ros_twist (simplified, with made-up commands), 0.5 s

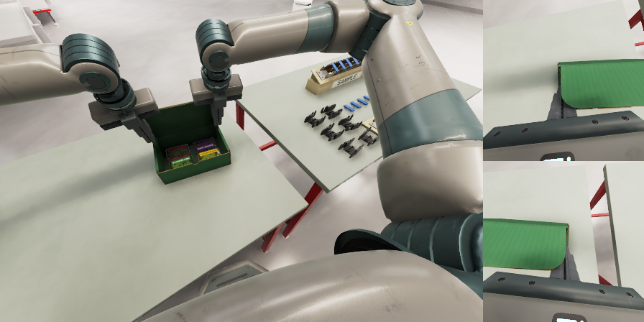R 596 -95 173, 31 2 -95, -2 -100 -2, 2. L 583 122 173, 32 2 -95, 15 -99 3, 2. Base. Camera 126 -24 554, 58 -19 -79, -32 -95 0

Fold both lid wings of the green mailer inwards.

right_twist: {linear: {x: -0.036, y: -0.002, z: -0.056}, angular: {x: 0.04, y: -0.50, z: 0.00}}
right_gripper: {position: 0.000}
left_twist: {linear: {x: -0.037, y: -0.003, z: -0.056}, angular: {x: 0.03, y: -0.49, z: 0.00}}
left_gripper: {position: 0.000}
cmd_vel: {linear: {x: 0.000, y: 0.000}, angular: {z: 0.000}}
